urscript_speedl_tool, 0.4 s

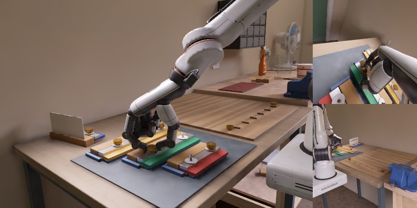R -24 283 643, 1 100 0, -97 1 22, 7, tips 21 45 155, 28 84 156, 9 63 99, -14 58 88, -31 58 79. Camera 317, -1 24 97, 100 4 0

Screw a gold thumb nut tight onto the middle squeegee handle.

speedl(in_tool([0.000, 0.000, 0.000, 0.00, 0.00, 0.00]), a=5)
rq_move(229)
set_thumb([-0.006, -0.030, 0.007])
set_index([-0.004, 0.031, 0.007])
set_middle([0.000, 0.000, 0.000])
set_ring([0.000, 0.000, 0.000])
set_little([0.000, 0.000, 0.000])
